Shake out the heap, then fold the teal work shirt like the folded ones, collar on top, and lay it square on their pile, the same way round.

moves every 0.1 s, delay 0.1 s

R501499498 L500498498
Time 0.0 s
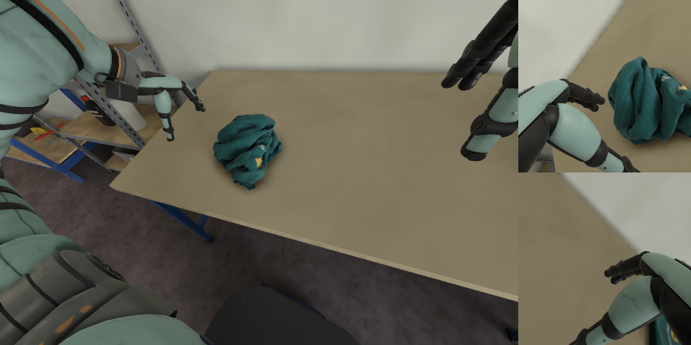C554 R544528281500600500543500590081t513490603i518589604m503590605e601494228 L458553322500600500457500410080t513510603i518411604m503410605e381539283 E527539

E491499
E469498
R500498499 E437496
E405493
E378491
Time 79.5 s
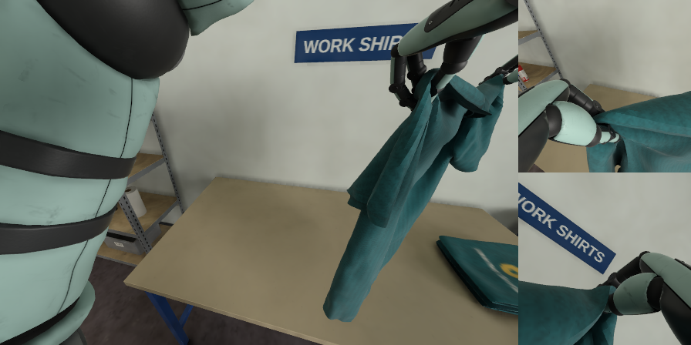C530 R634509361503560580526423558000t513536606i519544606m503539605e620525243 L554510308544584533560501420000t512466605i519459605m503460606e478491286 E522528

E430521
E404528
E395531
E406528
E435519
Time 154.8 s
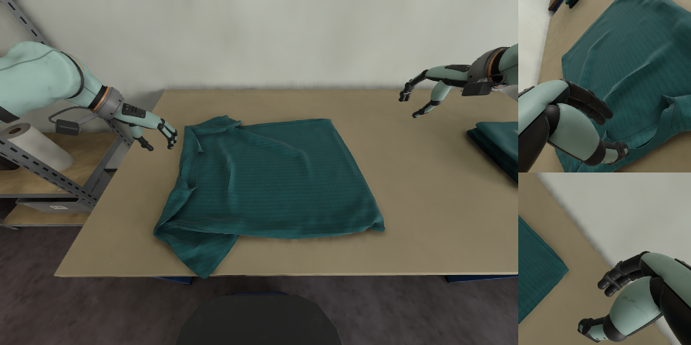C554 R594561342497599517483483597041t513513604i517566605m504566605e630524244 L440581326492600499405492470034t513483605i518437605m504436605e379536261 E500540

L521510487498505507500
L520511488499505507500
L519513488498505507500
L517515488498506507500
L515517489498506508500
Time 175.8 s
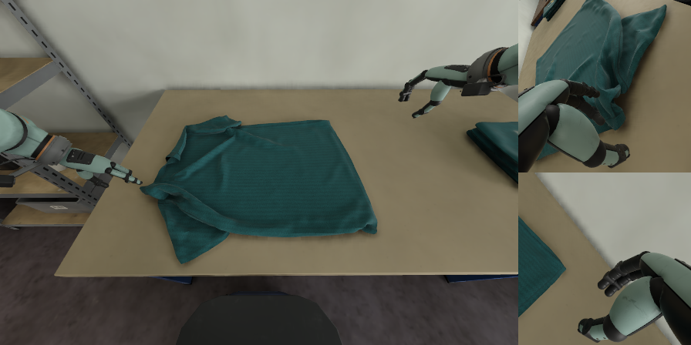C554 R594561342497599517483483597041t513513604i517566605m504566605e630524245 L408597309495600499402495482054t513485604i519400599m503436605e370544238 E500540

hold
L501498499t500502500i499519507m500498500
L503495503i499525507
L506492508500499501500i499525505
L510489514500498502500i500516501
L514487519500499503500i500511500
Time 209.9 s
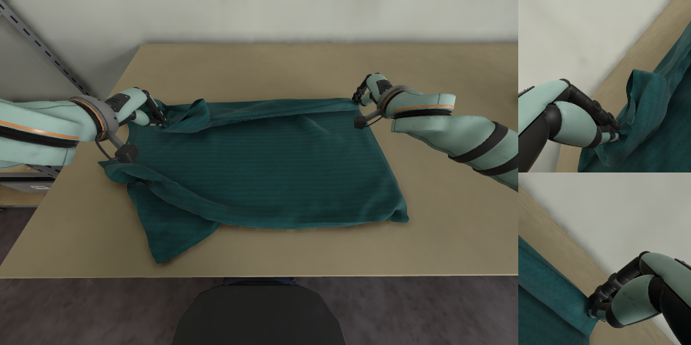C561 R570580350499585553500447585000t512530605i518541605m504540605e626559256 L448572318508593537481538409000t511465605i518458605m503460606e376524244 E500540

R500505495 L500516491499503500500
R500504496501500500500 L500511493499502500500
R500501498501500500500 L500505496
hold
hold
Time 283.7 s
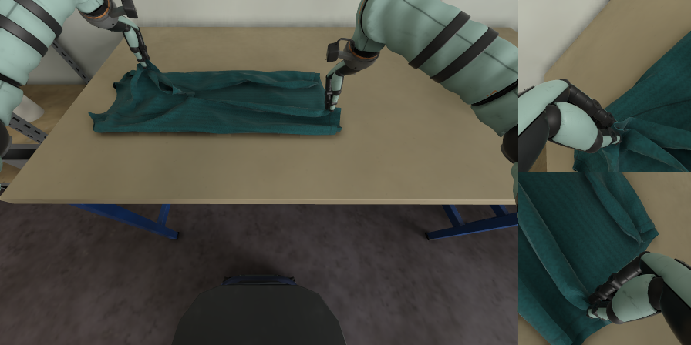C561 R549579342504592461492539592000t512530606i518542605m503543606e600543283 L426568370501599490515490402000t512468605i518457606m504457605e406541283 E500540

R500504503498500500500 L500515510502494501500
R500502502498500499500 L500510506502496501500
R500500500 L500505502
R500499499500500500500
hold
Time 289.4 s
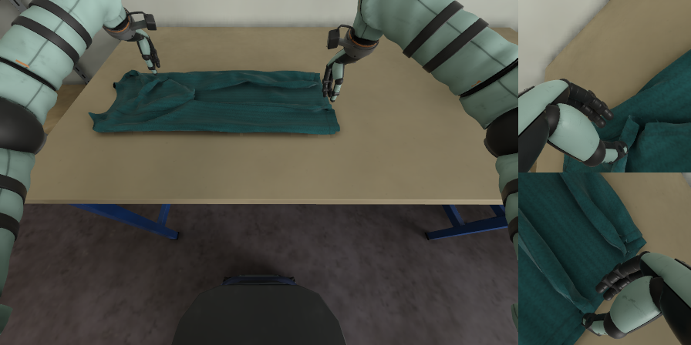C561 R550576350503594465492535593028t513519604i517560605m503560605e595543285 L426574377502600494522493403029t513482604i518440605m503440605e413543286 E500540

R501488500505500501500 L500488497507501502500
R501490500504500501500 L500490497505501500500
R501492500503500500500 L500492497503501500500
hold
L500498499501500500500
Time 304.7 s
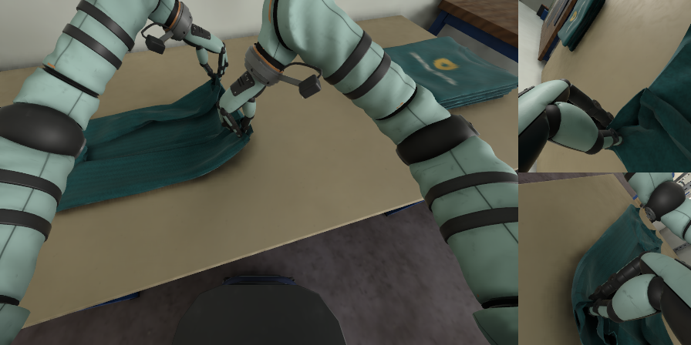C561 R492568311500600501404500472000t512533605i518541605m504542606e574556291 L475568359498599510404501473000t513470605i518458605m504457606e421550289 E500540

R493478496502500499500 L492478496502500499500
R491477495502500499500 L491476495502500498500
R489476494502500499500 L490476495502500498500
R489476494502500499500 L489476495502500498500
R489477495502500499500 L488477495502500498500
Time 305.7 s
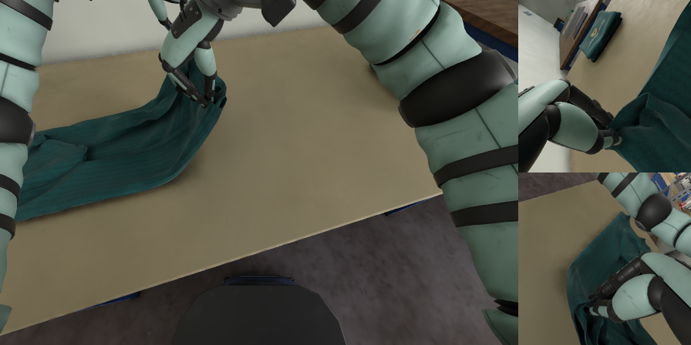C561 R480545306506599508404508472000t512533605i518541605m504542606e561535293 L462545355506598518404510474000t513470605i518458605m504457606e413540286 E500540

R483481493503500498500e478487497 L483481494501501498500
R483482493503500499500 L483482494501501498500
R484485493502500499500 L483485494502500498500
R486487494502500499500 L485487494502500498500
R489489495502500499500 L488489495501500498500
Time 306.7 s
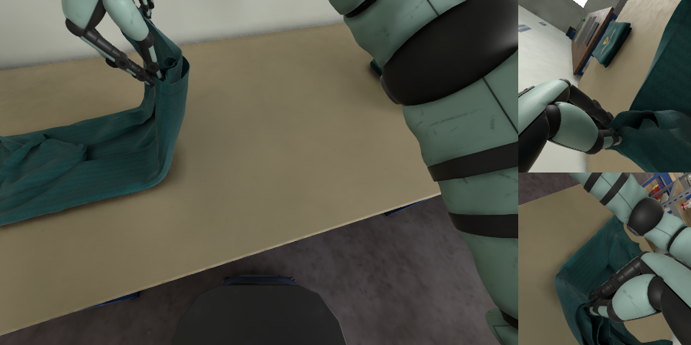C561 R467534302510598514405514473000t512533605i518541605m504542606e546522290 L449534352512597521405517475000t513470605i518458605m504457606e405536282 E500540

hold
hold
L502498499
hold
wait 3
R499498497500501499500 L499498499501501499500
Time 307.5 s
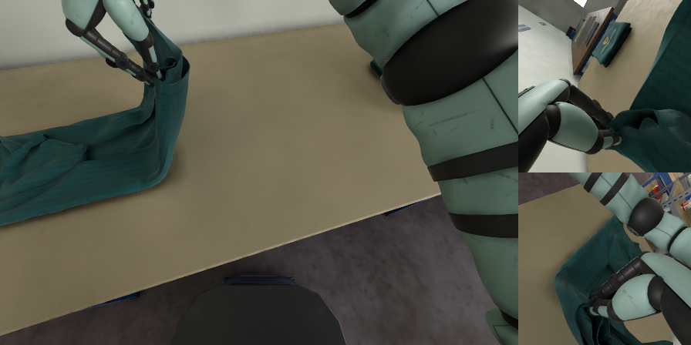C561 R467534302510599514405514473000t512533605i518541605m504542606e546522290 L450534352512597521405517475000t513470605i518458605m504457606e405536282 E500540

R497498495500501498500 L496498499
R495498493499500498500 L492498500502500499500
R493497491499500498500 L490497500502500499500
R492497490499500497500 L489496500502501498500
R491497489498500497500 L488496501502501498500
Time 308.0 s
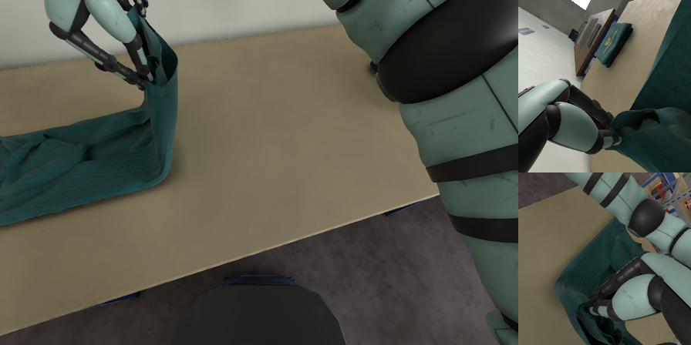C561 R465534300513598513405516474000t512533605i518541605m504542606e543520288 L446534352514596523405519476000t513470605i518458605m504457606e404536281 E500540

R491497490498501497500 L487497501502500498500
R493497490499501497500 L489497500502500499500
R495497492499500498500 L492498500502501499500
R497497494 L495498500
R499498496
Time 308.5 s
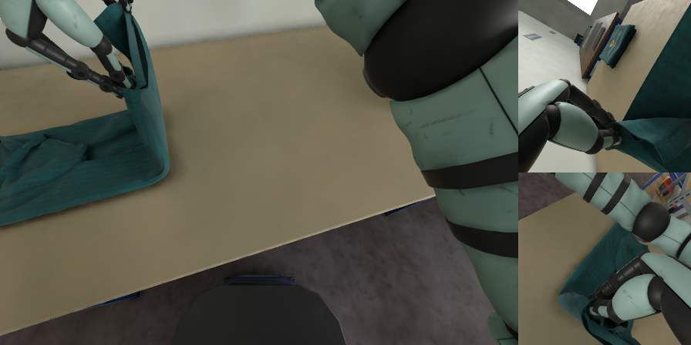C561 R460533295519598510406521474000t512533605i518541605m504542606e537517285 L440533354518595526405524478000t513470605i518458605m504457606e403537280 E500540

hold
hold
L501498498
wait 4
R502498498
hold
hold
hold
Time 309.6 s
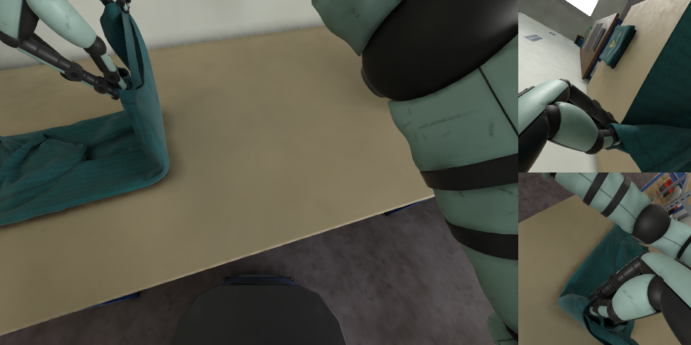C561 R460533294519598509406521473000t512533605i518541605m504543606e536517285 L439533354518595526405524478000t513470605i518458605m504457606e402537280 E500540

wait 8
R502499499 L502498499
R504499499 L504498500 B499502500
R507498500 L506498500 B499505500
R508498500 L507498500 B498508500
R509499501 L509499501 B497510500
R511498502 L511498502 B497511500
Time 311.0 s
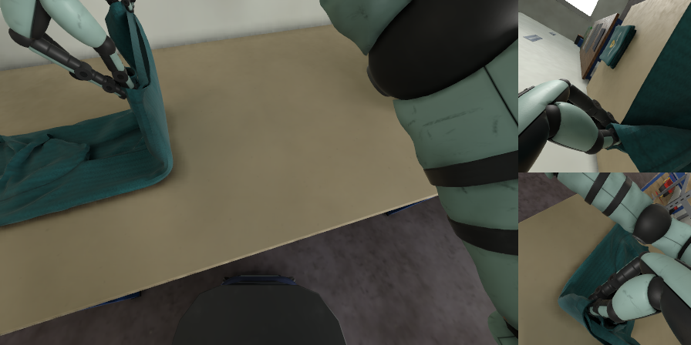C561 R462533295519598509406521473000t512533605i518541605m504543606e539517286 L442533354518595526405524478000t513470605i518458605m504457606e404537281 E500540

R514498502 L514497502 B496512500
R516499503 L516498503 B496514500
R515498503 L515498502 B496514500
R514498503 L514499503 B496514501
R515499502499500499500 L515498503 B496514501
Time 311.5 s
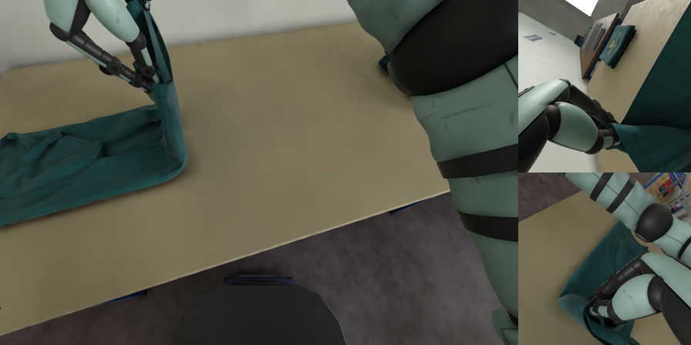C561 R469533297519598510406521474000t512533605i518541605m504543606e546518288 L449533357518595526405524478000t513470605i518458605m504457606e408536283 E500540

R515499503 L514497502 B496514500
R513498502 L513498502 B496513500
R511498501 L511499501 B497511500
R510498501 L509498501 B497508500
R509499501 L508498501 B498507500
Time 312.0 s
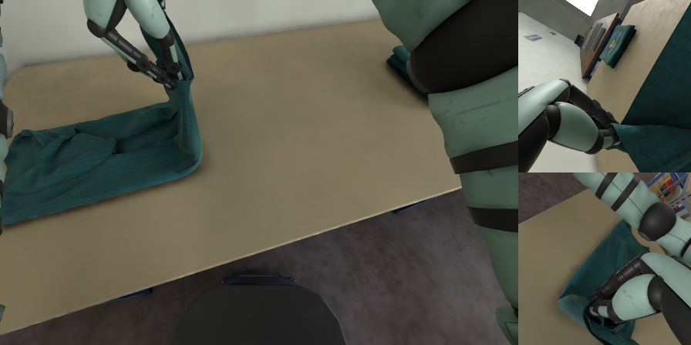C561 R476533299520598509406521473000t512533605i518541605m504543606e551519290 L455533359518595526405524478000t513470605i518458605m504457606e412536285 E500540

R506499500 L507498499 B499505500
L503498499
R502498499
hold
hold
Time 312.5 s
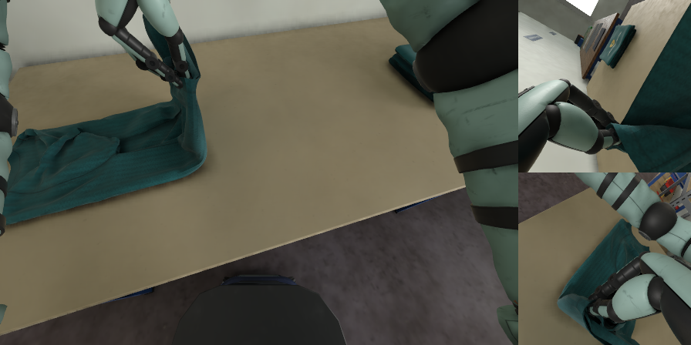C561 R478533299520598509406521473000t512533605i518541605m504543606e553519290 L457533359518595526405524478000t513470605i518458605m504457606e413536286 E500540

R500499498
hold
hold
hold
hold
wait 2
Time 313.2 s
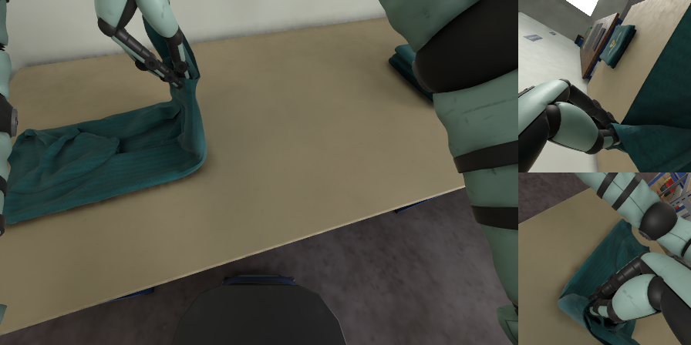C561 R477533299520598509406521473000t512533605i518541605m504543606e552519290 L457533359518595526405524478000t513470605i518458605m504457606e413536286 E500540

B499504500
B496513500
B493523500
B491533500
B488542500
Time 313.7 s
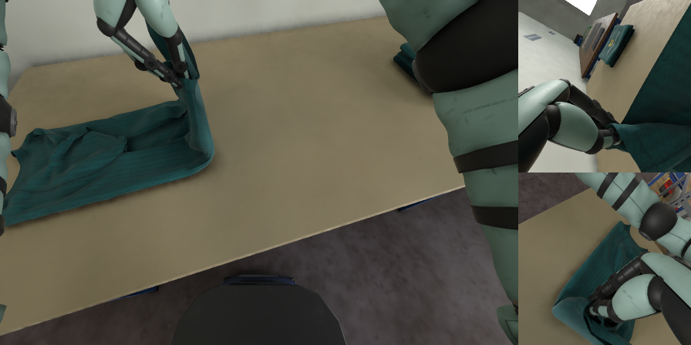C561 R477533299519598509406521473000t512533605i518541605m504543606e553519290 L457533359517595526405523478000t513470605i518458605m504457606e413536286 E500540

B486550500
B484556500
B483560499
B482562499
B482563500
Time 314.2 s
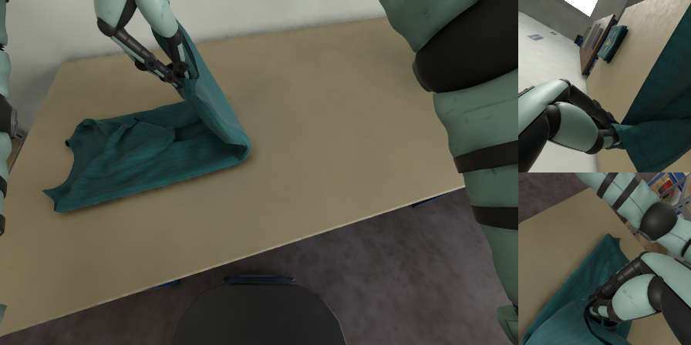C561 R477533299520598509406521473000t512533605i518541605m504543606e556519291 L457533359518595526405524478000t513470605i518458605m504457606e416536287 E500540

B482562500
B483559500
B484554500
B486547500
B489539500
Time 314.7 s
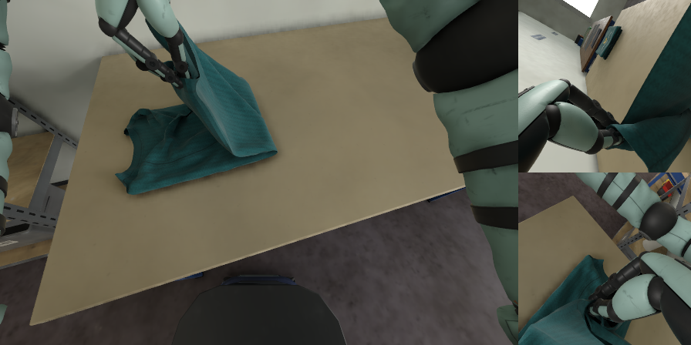C561 R478533299520598509406521473000t512533605i518541605m504543606e556519291 L457533359518595526405524478000t513470605i518458605m504457606e416536287 E500540

B492530500
B494521500
B497510500
hold
hold
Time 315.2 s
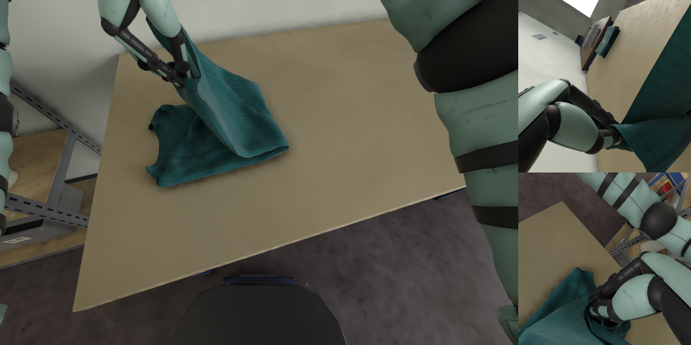C561 R478533299520598509406521473000t512533605i518541605m504543606e554519290 L458533359518595527405524478000t513470605i518458605m504457606e414536286 E500540

hold
hold
hold
L501498498
hold
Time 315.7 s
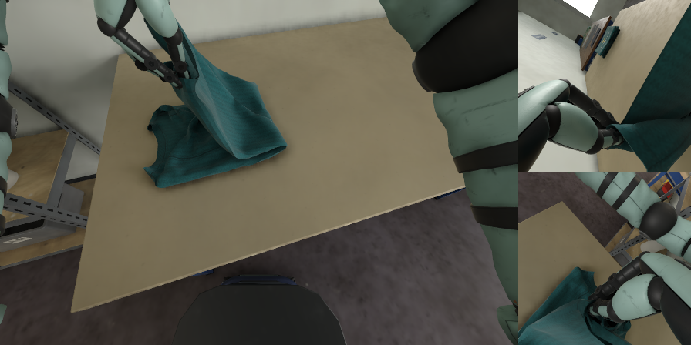C561 R477533299520598509406521473000t512533605i518541605m504543606e553519290 L457533359518595527405524478000t513470605i518458605m504457606e413536286 E500540

hold
hold
hold
hold
hold
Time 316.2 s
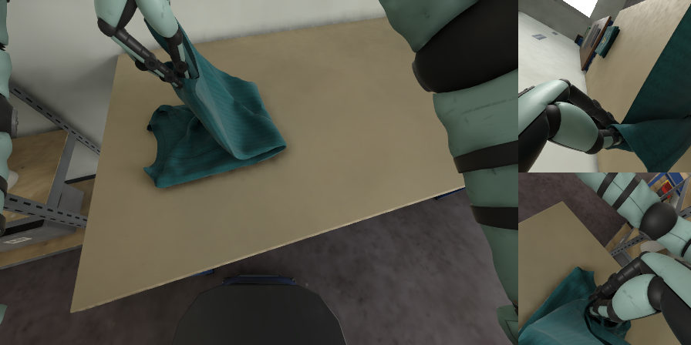C561 R477533299520598509406521473000t512533605i518541605m504543606e552519290 L457533359518595526405524478000t513470605i518458605m504457606e413536286 E500540

R500502499 L500502497
R499506498 L499506496
R496510497 L497510495499500500500
R494513497 L496513494
R493515497500500499500 L496516493499500499500
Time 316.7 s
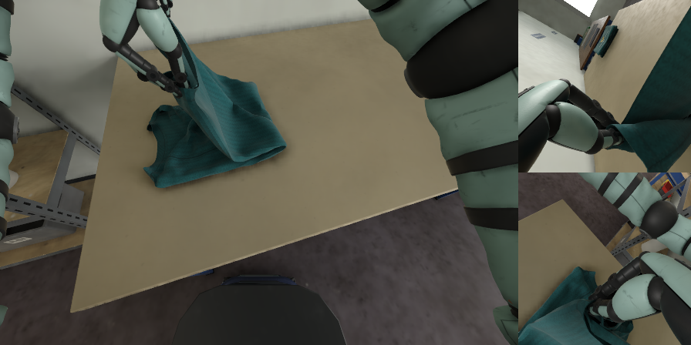C561 R476537299520598509406521473000t512533605i518541605m504543606e552521290 L456537358518595526405524478000t513470605i518458605m504457606e411538285 E500540

R493517497 L495517492499500499500
R492518496 L494517492498500500500
R492518496501500500500 L495517492498500500500
R492518497 L495518492
R491518496 L494518492499500499500
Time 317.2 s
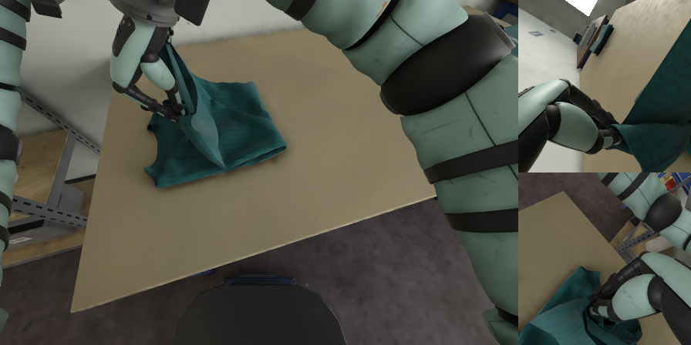C561 R471547298521597509406523473000t512533605i518541605m504543606e549527291 L453547354518595524406524477000t513470605i518458605m504457606e404546281 E500540

R491517496500500500500 L493517492498500499500
R491517497 L493517491498500500500
R490517497500500499500 L494517491498500500500
R490517497 L494517492
R490517497499500500500 L493516492498500500500
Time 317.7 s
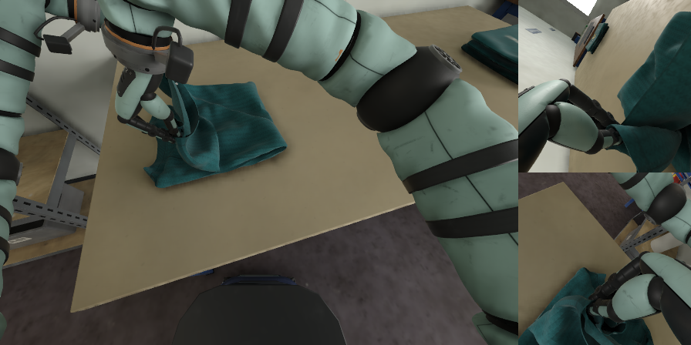C561 R465558297522597509407524473000t512533605i518541605m504543606e545533291 L449558350519596521406524476000t513470605i518458605m504457606e399554277 E500540

R490516497499500500500 L493516491
R490516497 L493516491499500499500
R489516496500500499500 L493516492498500499500
R490515497499500499500 L493514492
R492513498 L494512493499500500500
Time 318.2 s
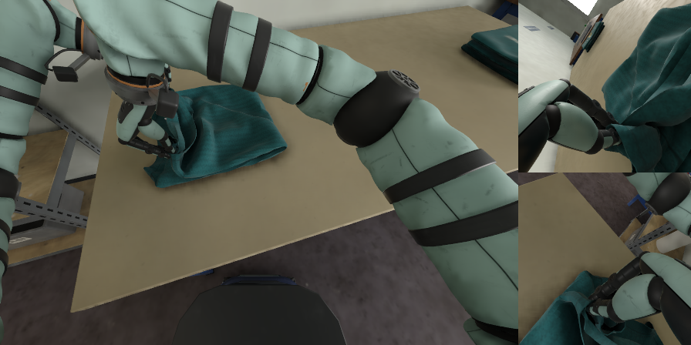C561 R459568295523597507407525473000t512533605i518541605m504542606e539539290 L444568346520596518406524475000t513470605i518458605m504457606e394560272 E500540

R494509498 L496510494499500500500
R496506498 L497506495
R498503498 L499502497499501500500
hold
hold
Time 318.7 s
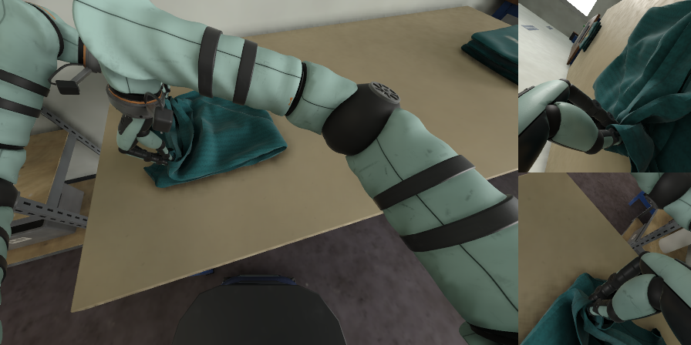C561 R456572295523597507407524473000t512533605i518541605m504542606e536542289 L442572344521596517406524476000t513470605i518458605m504457606e392563269 E500540

hold
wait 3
R501498498 L499498500
R500499497 L498499502
R499500496500500499500 L497499503500499499500
R498500494500500498500 L495499504500499498500
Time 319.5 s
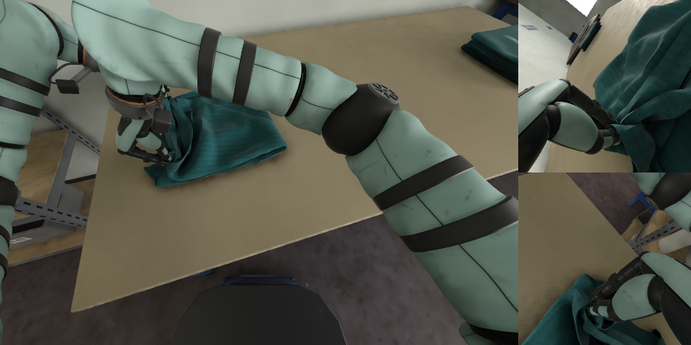C561 R455573294524597507407525473000t512533605i518541605m504542606e536542289 L441573345521596516406524475000t513470605i518458605m504457606e393562269 E500540

R497500494 L493500504
R496501494501500499500 L493501504501500499500
R496503494501500498500 L493502504500500498500
R496504494501500498500 L493503504500500498500
R495504494501500498500 L493503503501500497500
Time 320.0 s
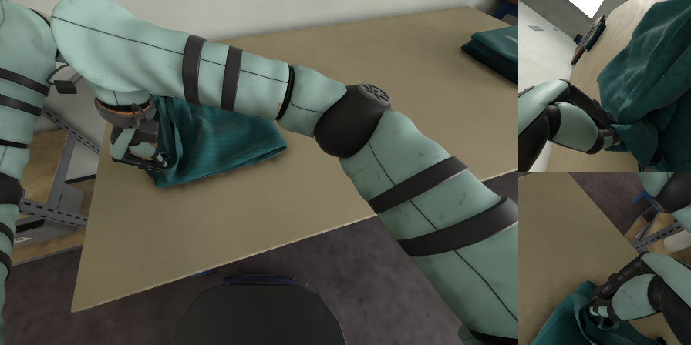C561 R453574292527596508408528473000t512533605i518541605m504542606e533542288 L437574348524596516407528475000t513470605i518458605m504457606e394563270 E500540

R495505494501500497500 L492504501501500496500
R495506495501500497500 L492505500500500496500
R495507496501500497500 L494506500500500497500
R495506496501500498500 L495505500501500497500
R496505496501500498500 L496504499
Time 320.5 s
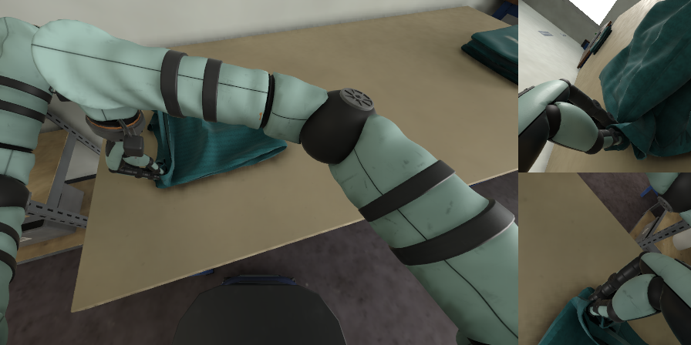C561 R450579290532594509410534473000t512533605i518541605m504543606e528542286 L433578349531594517409535475000t513470605i518458605m505457606e394565269 E500540

R498504497 L497503499500500498500
R499502498 L498502498
hold
R501499499
L501498499
hold
R500499499500500499500t506537478 L501498499500501500500i497524487
